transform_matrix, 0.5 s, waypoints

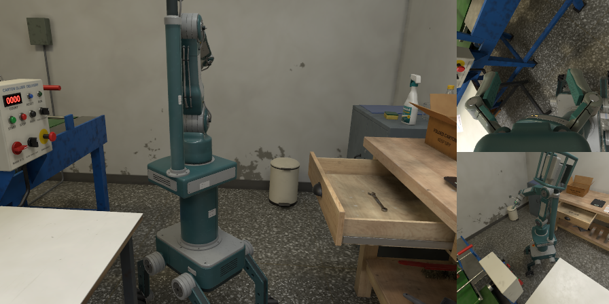R 327 -139 405, 67 38 -64, -4 -84 -54, 70. Base. Camera -1048 893 581, 67 -68 -30, -71 -70 1
matrix: 0.744 -0.037 0.667 0.327 -0.382 -0.843 0.378 -0.139 0.549 -0.536 -0.641 0.405; gripper: 0.070
base: 0.000 0.000 0.000

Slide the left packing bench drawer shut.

matrix: 0.535 -0.543 0.647 0.226 -0.625 -0.770 -0.130 -0.273 0.569 -0.335 -0.751 0.343
